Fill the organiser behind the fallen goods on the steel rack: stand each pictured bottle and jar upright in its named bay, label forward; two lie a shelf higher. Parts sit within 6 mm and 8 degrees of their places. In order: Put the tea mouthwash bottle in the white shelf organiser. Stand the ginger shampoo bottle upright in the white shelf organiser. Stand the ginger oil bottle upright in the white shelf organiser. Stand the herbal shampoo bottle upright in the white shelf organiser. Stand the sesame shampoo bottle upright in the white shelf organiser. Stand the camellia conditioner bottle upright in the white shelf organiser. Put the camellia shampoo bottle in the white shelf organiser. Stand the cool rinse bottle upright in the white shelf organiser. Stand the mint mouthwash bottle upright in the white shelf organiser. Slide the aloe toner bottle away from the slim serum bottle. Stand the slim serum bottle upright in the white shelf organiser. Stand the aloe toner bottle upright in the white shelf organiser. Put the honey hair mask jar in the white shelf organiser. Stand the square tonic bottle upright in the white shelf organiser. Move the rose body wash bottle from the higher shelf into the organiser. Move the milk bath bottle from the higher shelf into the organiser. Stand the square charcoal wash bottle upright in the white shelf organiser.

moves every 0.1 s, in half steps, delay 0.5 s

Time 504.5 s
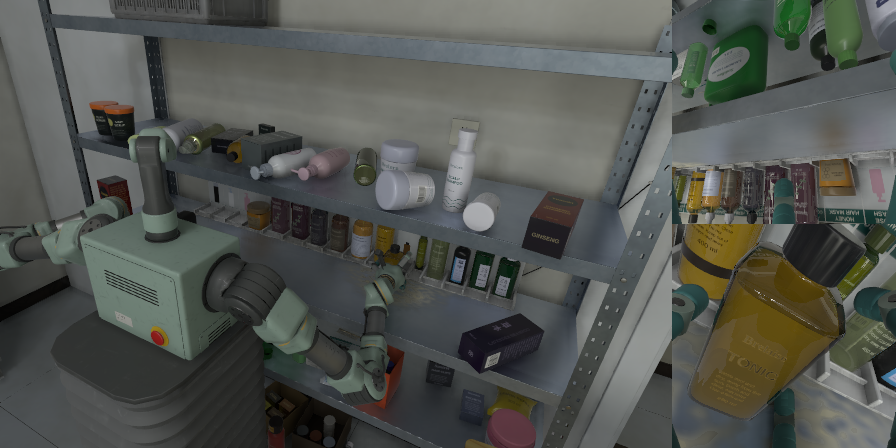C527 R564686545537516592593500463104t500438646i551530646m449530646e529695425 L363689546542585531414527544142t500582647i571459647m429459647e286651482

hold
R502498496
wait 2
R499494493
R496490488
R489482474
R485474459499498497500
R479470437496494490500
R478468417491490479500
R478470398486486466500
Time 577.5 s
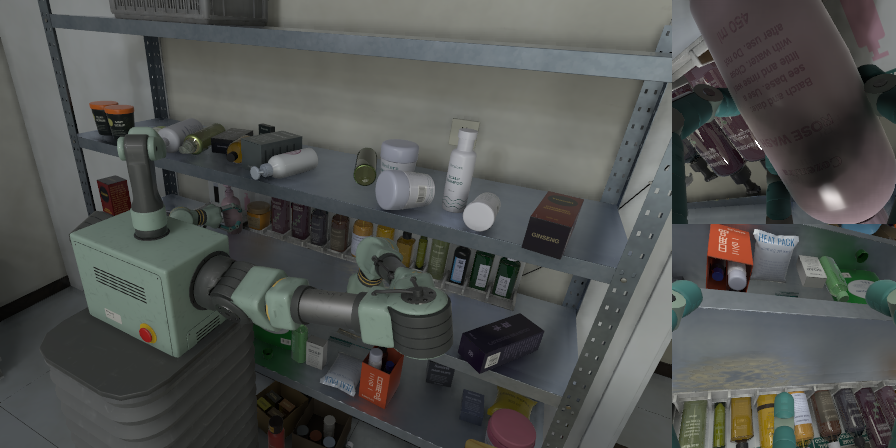C527 R526671464491592537428468561118t500433647i558533647m442534647e540605372 L409680620564523573425500566065t500558646i527479645m478480644e346697518

Lm505528491
L495490502
L491484507501498503500
L480472518
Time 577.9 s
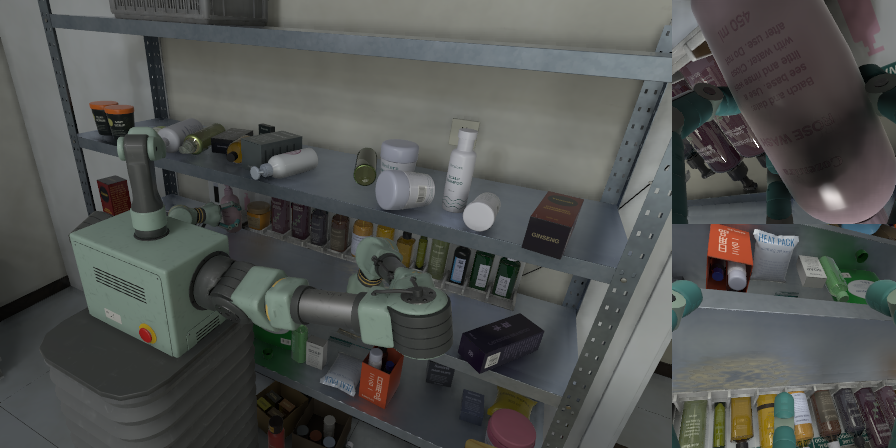C527 R526671463491592537428468561118t500433647i558533647m442534647e540604372 L409679620564523573425501566066t500558646i528480645m478481644e345696519

L475462524498496504500
L473462523498496504500e499474528
L480470518
L487482510499498502500
Lt500457491i485531487m505528492
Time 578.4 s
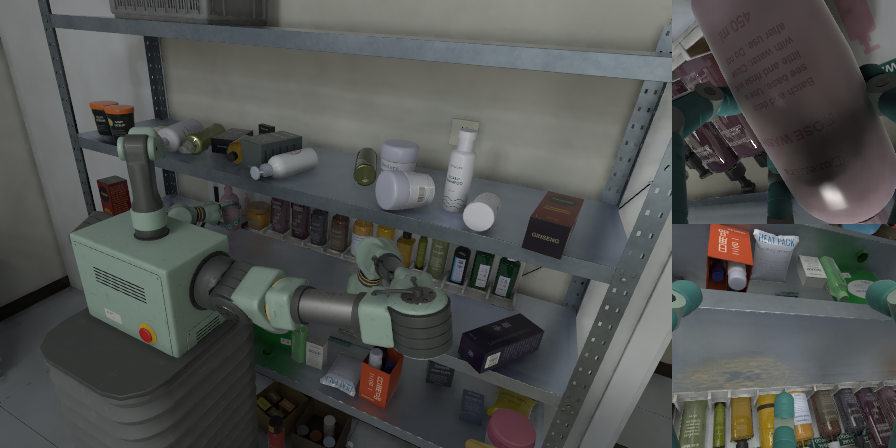C527 R526671463491592537428468561118t500433647i558533647m442534647e540605372 L408677621564523574424499565066t500559646i527480645m477482644e345695520

hold
hold
hold
hold
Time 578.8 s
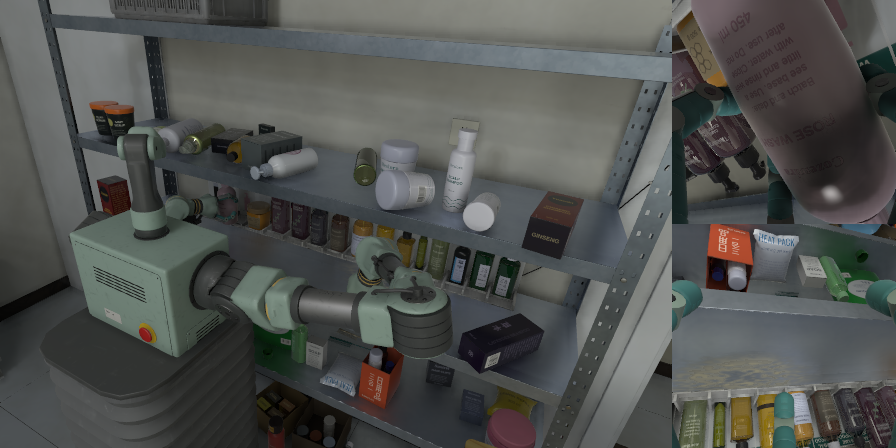C527 R526671464491592537428468561118t500433647i558533647m442534647e540604372 L404672625562525574423499564066t500559646i527480645m477482644e344692524

L500494496
L500492494
hold
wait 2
L500496506
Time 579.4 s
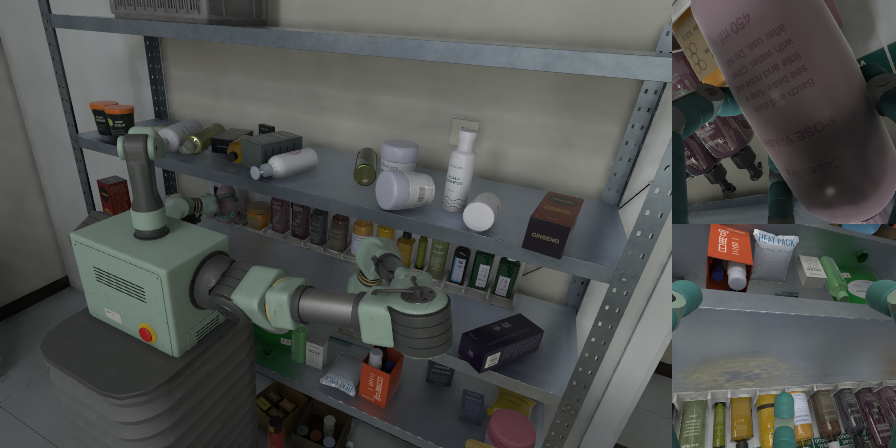C527 R526671463491592537428468561118t500433647i558533647m442534647e540604372 L404672626562525575423499564066t500559646i527480645m476482645e344691524

L500498520499498502500
L504502543498496504500
L508504564496496505500
L514506575496496505500
L520508576496496505500e556456552
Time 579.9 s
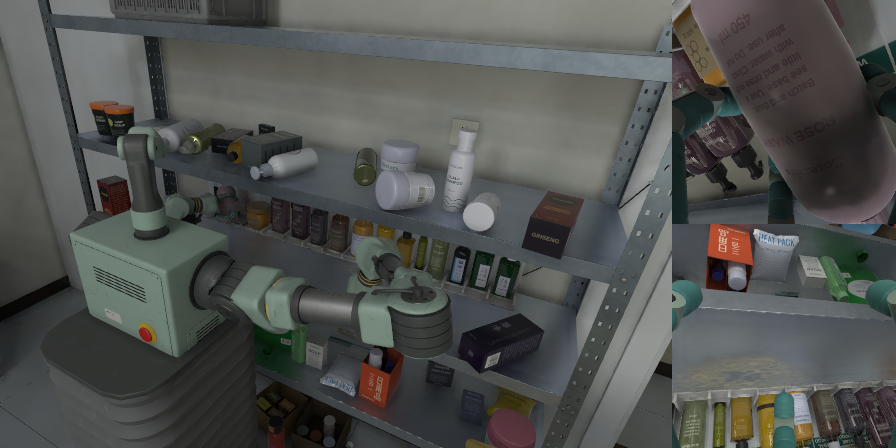C527 R526671463491592537428468561118t500433647i558533647m442534647e540604372 L404672625562525575423499564066t500559646i527480645m476482645e344691524

L523508564
L524504551498496504500i484531487m504527492
L521500537
L518496525
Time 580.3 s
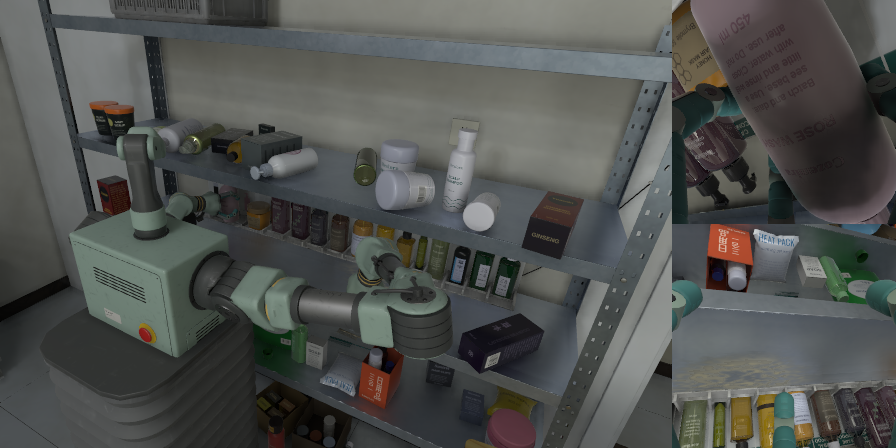C527 R526671463491592537428468561118t500433647i558533647m442534647e540604372 L405673632560527575422499563066t500559646i527480645m476482645e347688529

L514496514
L507494509
hold
hold
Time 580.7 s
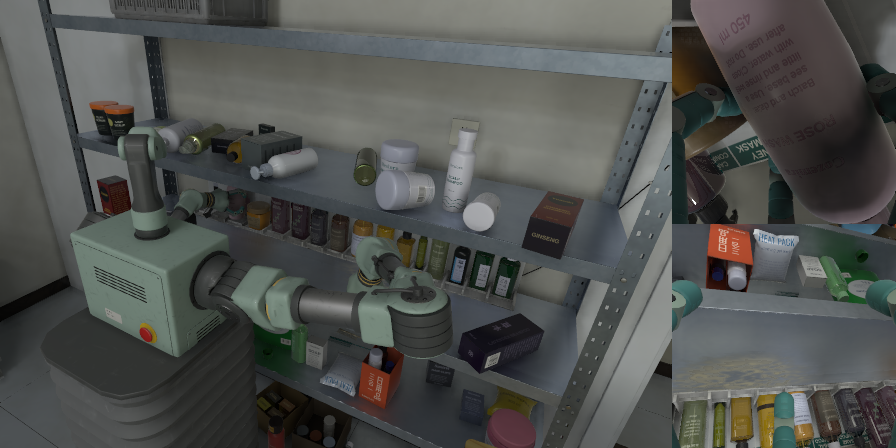C527 R526671464491592537428468561118t500433647i558533647m442534647e540604372 L409676645558530575421499561066t500559646i527480645m476482645e356681536

hold
hold
L498496495
L499500493502502501500
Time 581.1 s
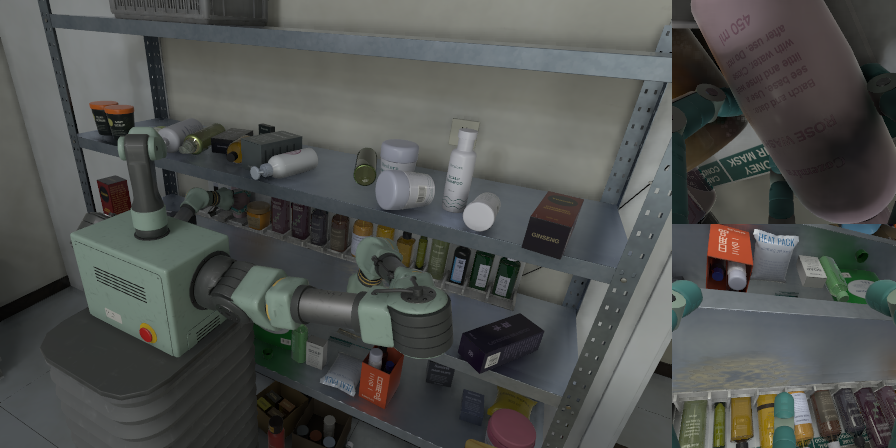C527 R526671463491592537428468561118t500433647i558533647m442534647e540604372 L412676650557531576420499561066t500559646i526480645m476483645e360677539

L499502493
L498504495
L497506497
L499508497
L500508496
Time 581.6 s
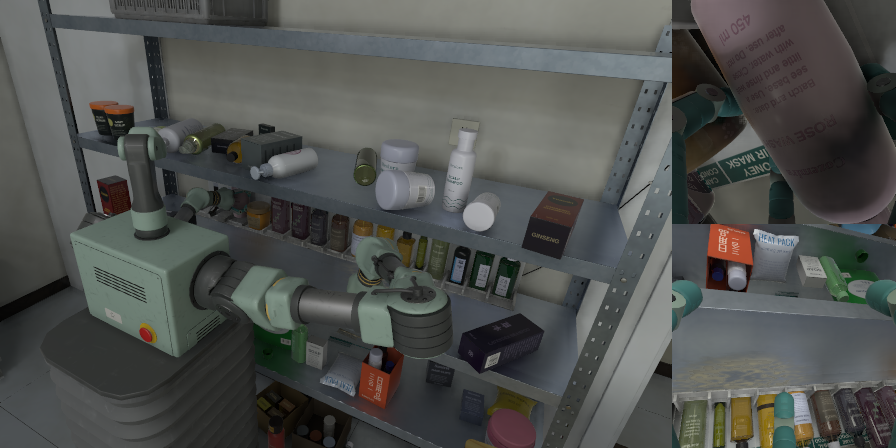C527 R526671463491592537428468561118t500433647i558533647m442534647e540604372 L412677650557531576420499561066t500559646i526480645m476483645e360677539

L500506496
L498506495
L497506497
L497506497
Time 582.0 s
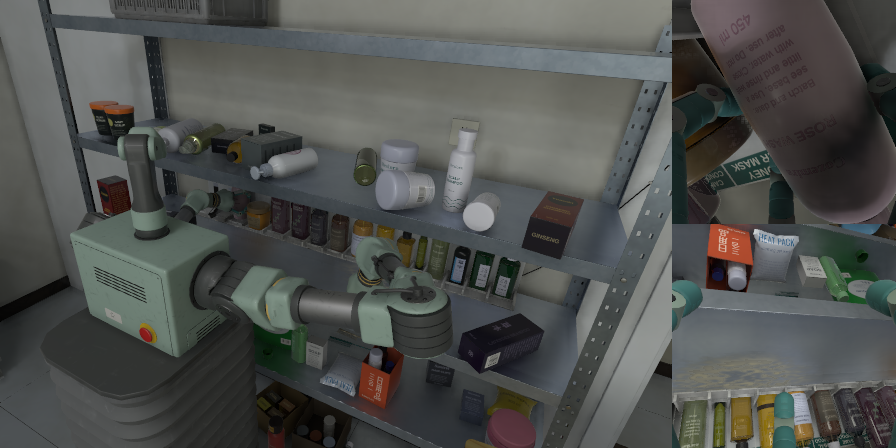C527 R526671464491592537428468561118t500433647i558533647m442534647e540604372 L412678650558530576421498561066t500559646i526480645m476483645e360678539

L499506497
hold
L499494497
L499494497
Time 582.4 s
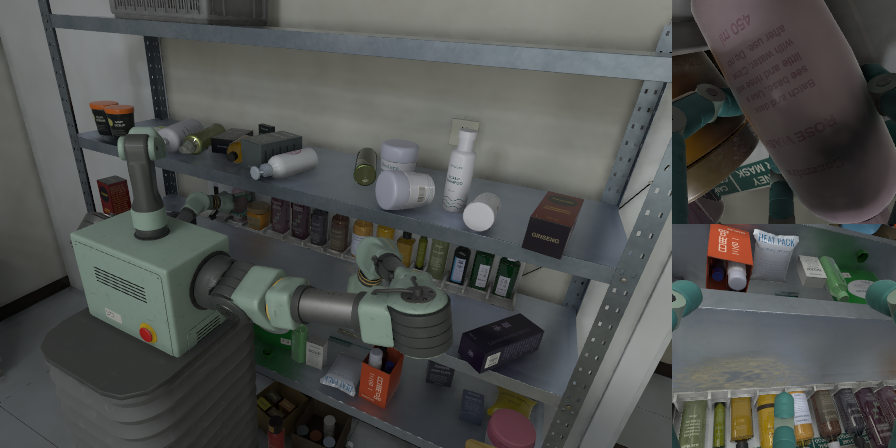C527 R526671464491592537428468561118t500433647i558533647m442534647e540604372 L412681649558530576421498561066t500559646i526480645m476483645e360679538

hold
hold
L497494497
hold
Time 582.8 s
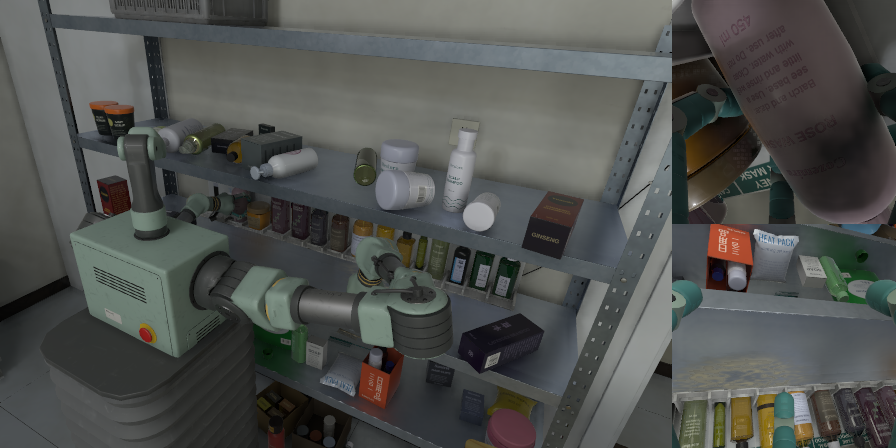C527 R526671463491592537428468561118t500433647i558533647m442534647e540604372 L412682649558530576421498561065t500560646i526481645m475483645e360679538

Lt500459492i484528487m505524492
L499496497t500479499i491514495m503512497
L499496497500500500500t500501500i500500501m500500501
L496496498t500501500i502500500m499499500
Lt500502500i503500500m498499500
L496496500498500499500t500502500i503500499m496500499
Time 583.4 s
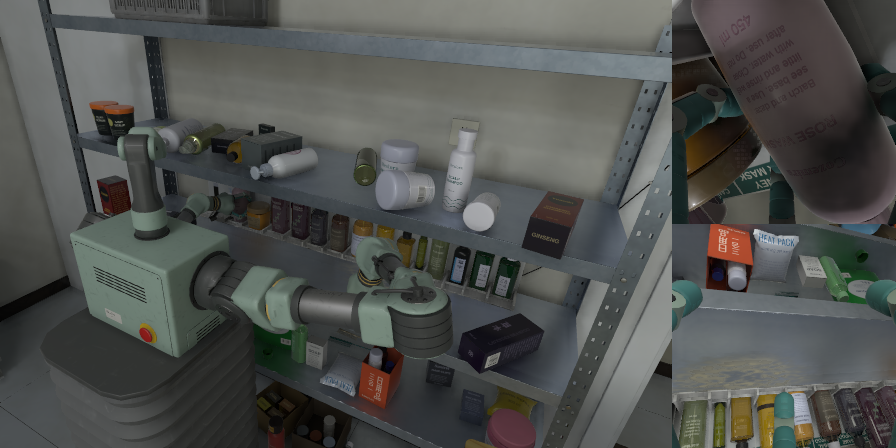C527 R526671463491592537428468561118t500433647i558533647m442534647e540604372 L412682650558530576421498561065t500560646i526480645m475483645e360679538

Lt500506500i514495500m485495500
L494498500t500513500i530488500m467486500
Lt500512501i530488500m469486500
Lt500504501i517493500m482491500
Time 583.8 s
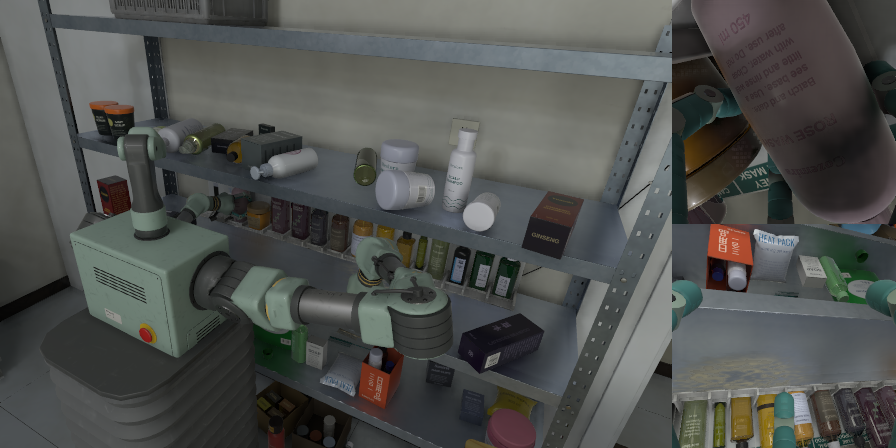C527 R526671463491592537428468561118t500433647i558533647m442534647e540604372 L412682650558530576421499561071t500563645i527478645m475480645e360679538

L496494498t500496501i504499500m496498500
L496492498501498498500t500492501
L496490500t500492501
L496490500t500493500
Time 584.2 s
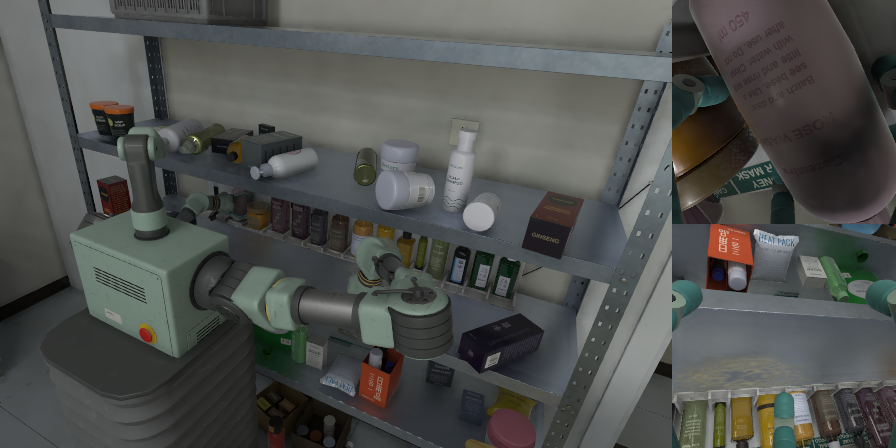C527 R526671463491592537428468561118t500433647i558533647m442534647e540604372 L412682650558531575421499561115t500575646i552469646m448470646e360678539

L496490500
L496492498
hold
hold
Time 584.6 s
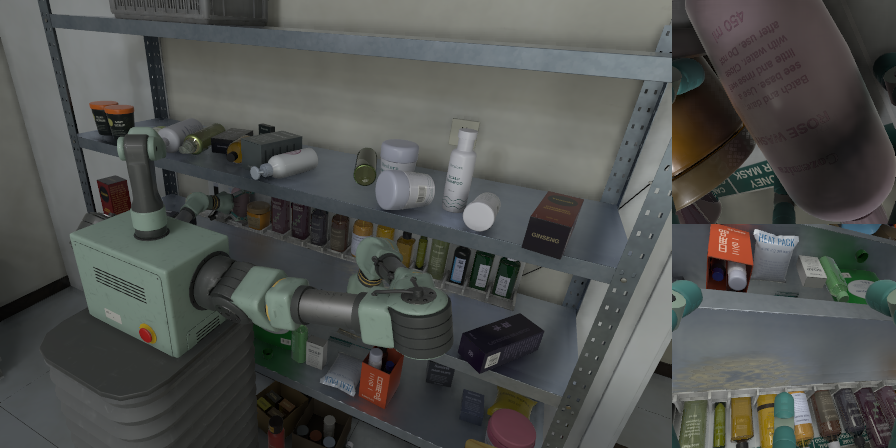C527 R526671463491592537428468561118t500433647i558533647m442534647e540605372 L411681650558530576420500561117t500569647i556467646m444467646e359678539

hold
hold
hold
L496496498
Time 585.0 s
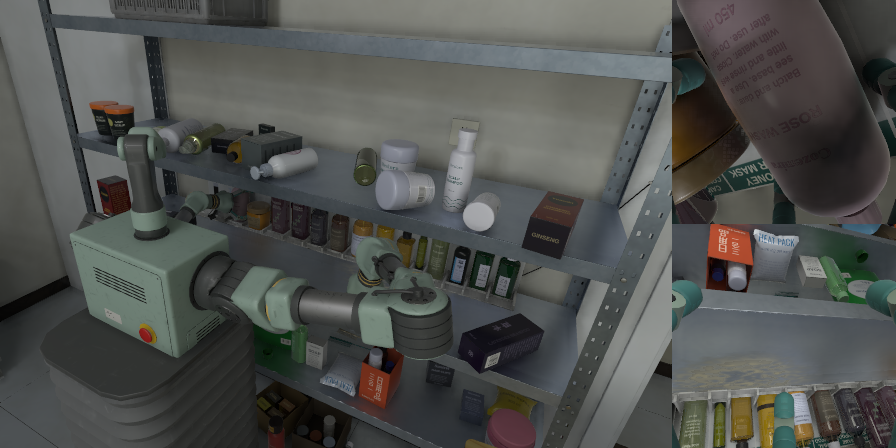C527 R526671463491592537428468561118t500433647i558533647m442534647e540605372 L411680650558530576420500561114t500565647i556467646m444468646e359678539

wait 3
L494496493
L490494487
L479490472
L469486455
L459484433502498501500
L453486415503496503500e446550447
L448488402501496507500e439552438
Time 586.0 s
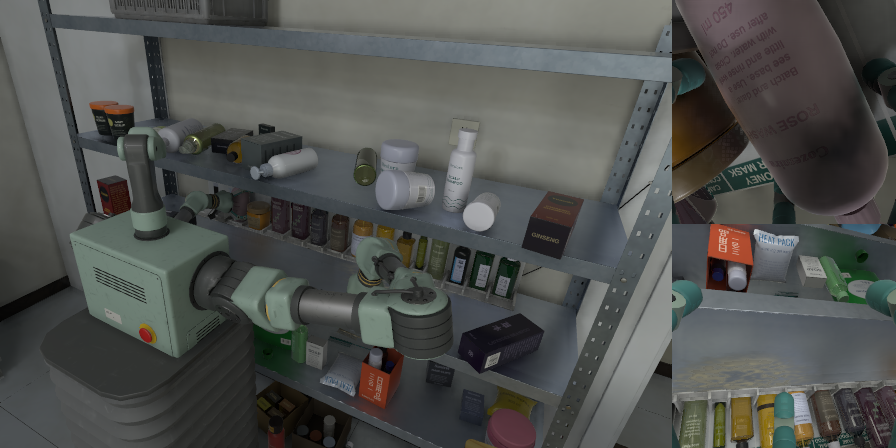C527 R526671463491592537428468561118t500433647i558533647m442534647e540604372 L411680650558530576420500561114t500565647i556467646m444468646e359678539

L445488393497496507500e435544438
L446484386489494511500e431528447
L449476383480492511500e433508463
L458462383469488511500e440484488
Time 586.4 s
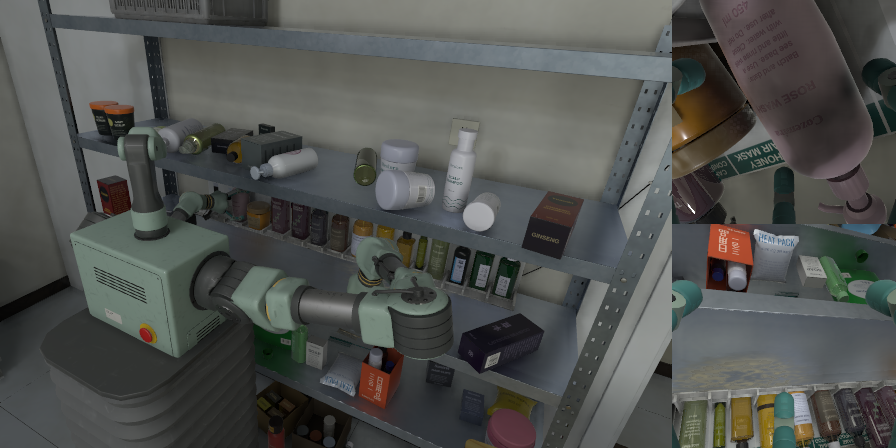C527 R526671463491592537428468561118t500433647i558533647m442534647e540604372 L406678643557530576420499560114t500565647i556467646m444468646e352683534

L466454384461482510500e447462513
L476448386458474508500e456442533
L478446391456468506500e459422550
L480444398456464501500e456402558
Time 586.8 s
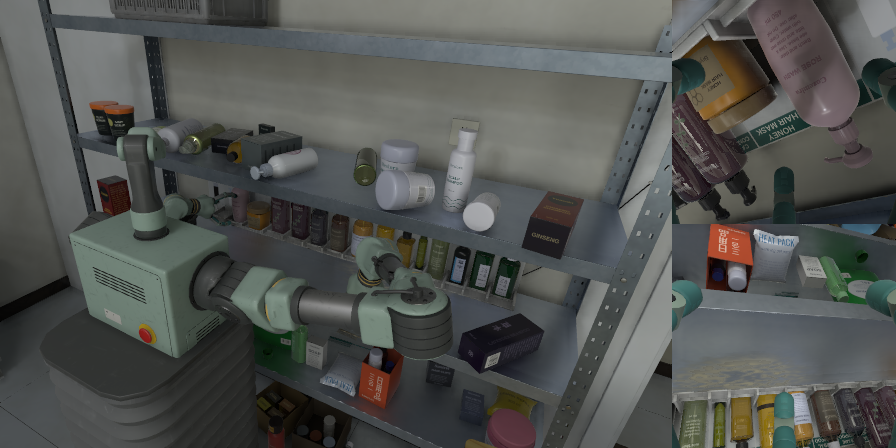C527 R526671463491592537428468561118t500433647i558533647m442534647e540605372 L397676625553534578418496557114t500565647i556467646m444468646e341691523

L477446406458460496500e446380557
L474446411460456492500e426344552
L467448408460450488500
L459446407459444483500
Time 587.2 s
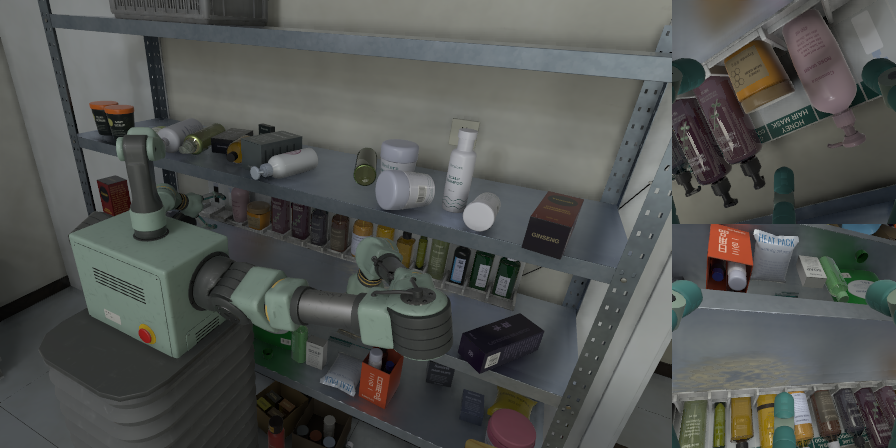C527 R526671463491592537428468561118t500433647i558533647m442534647e540605372 L390670604543553574413503549114t500565647i556467646m444468646e330686523

L456444408462440478500
L457442411463436474500
L459438416467436469500
L461434421471436466500
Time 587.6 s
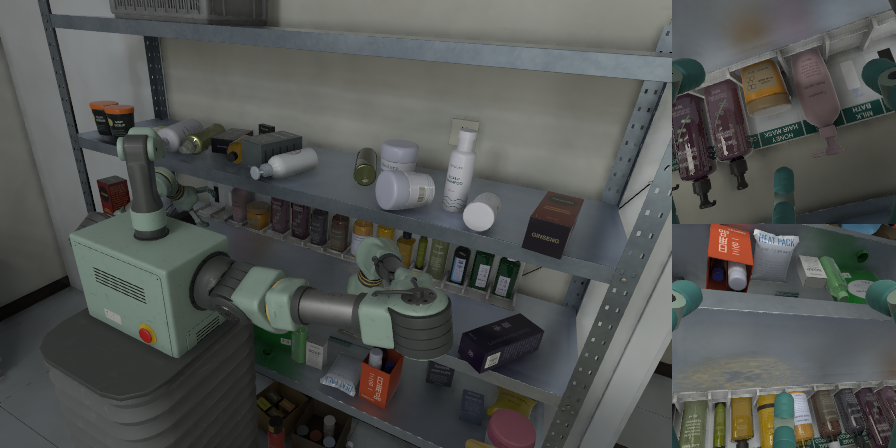C527 R526671463491592537428468561118t500433647i558533647m442534647e540605372 L386660585525571566403515521114t500565647i556467646m444468646e316658534

L467428430475436461500
L472422438480436459500
L479416448486438455500
L486412455491440453500
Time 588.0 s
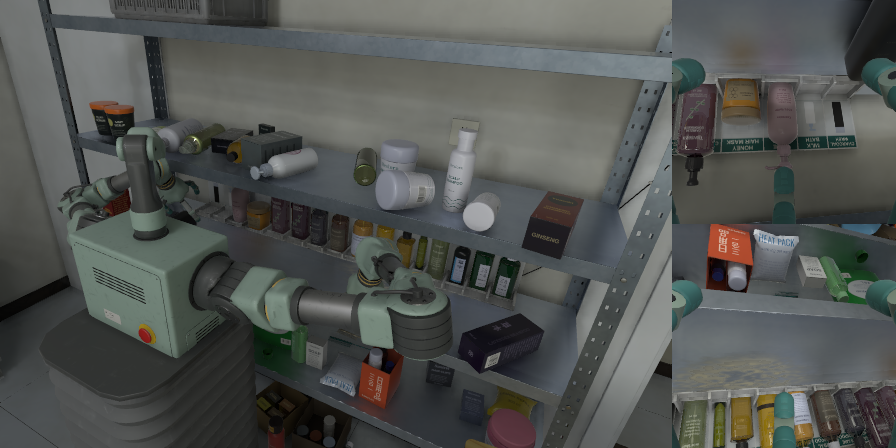C527 R526671463491592537428468561118t500433647i558533647m442534647e540605372 L379652570514581557405527485114t500565647i556467646m444468646e309637535

L491408464497442449500
L494404472503444447500e485452474
L494402478508448445500e484458472
L494402482511450444500
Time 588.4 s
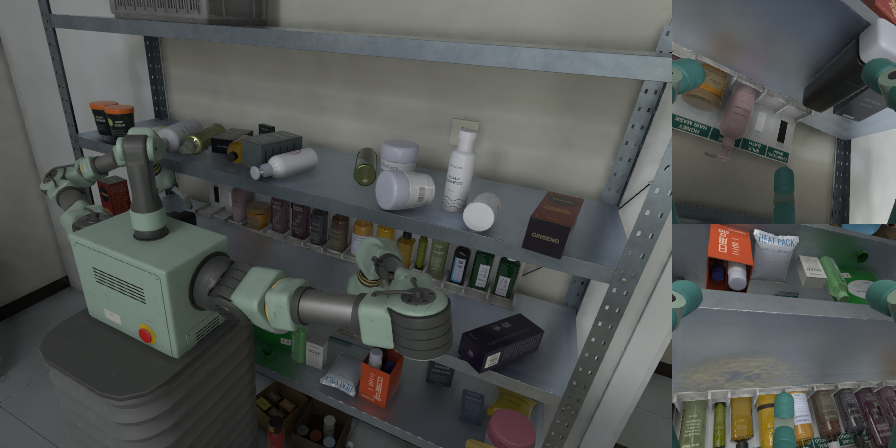C527 R526671463491592537428468561118t500433647i558533647m442534647e540605372 L373640557512586549427541446114t500565647i556467646m444468646e304621531

L492402488513452443500
L490402494516454442500
L486402496517456440500
L483404499517458440500
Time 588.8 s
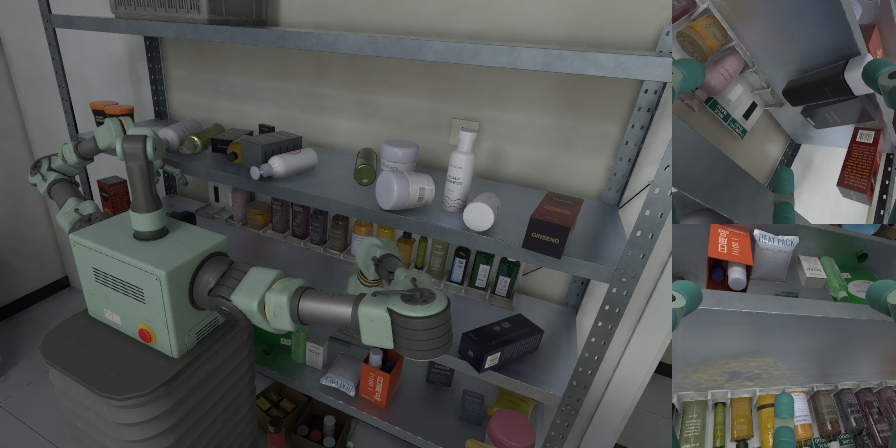C527 R526671463491592537428468561118t500433647i558533647m442534647e540605372 L372622550521581554472558424114t500565647i556467646m444468646e300610525

L482410501518462442500
L481422503517468449500
L486442503512476462500
L489462500508486475500
